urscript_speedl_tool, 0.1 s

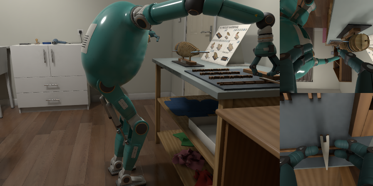R 540 188 1025, 5 99 -14, 99 -3 14, 30, tips 0 -24 130, 12 23 130, -12 23 131. L 102 60 1994, 13 47 -87, 99 -1 14, 59, tips 0 39 146, 12 -38 147, -12 -38 146. Base. Camera 1017, 0 24 97, 100 1 0

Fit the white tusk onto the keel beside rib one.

speedl(in_tool([0.010, -0.001, 0.043, -0.01, 0.00, -0.05]), a=5) # right
rq_move(193) # right
set_thumb([0.000, 0.000, 0.000]) # right
set_index([0.000, 0.000, 0.000]) # right
set_middle([0.000, 0.000, 0.000]) # right
speedl(in_tool([0.000, 0.000, 0.000, 0.00, 0.00, 0.00]), a=5) # left
rq_move(134) # left
set_thumb([0.000, 0.000, 0.000]) # left
set_index([0.000, 0.000, 0.000]) # left
set_middle([0.000, 0.000, 0.000]) # left
set_base([0.000, 0.000, 0.00])
